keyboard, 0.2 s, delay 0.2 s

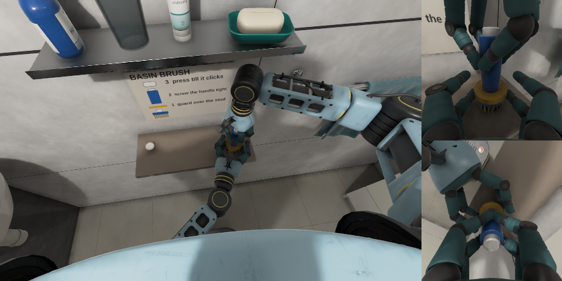R 84 510 325, 0 100 0, -67 0 75, 0, tips 20 -4 128, 19 8 129, -19 10 129, -19 -10 129. L 84 559 319, 28 12 95, 96 0 -28, 70, tips 19 43 131, 19 -43 132, -19 -33 134, -19 29 132. Base. Camera 1504, 0 86 51, 100 0 0

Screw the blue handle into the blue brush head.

R> e10
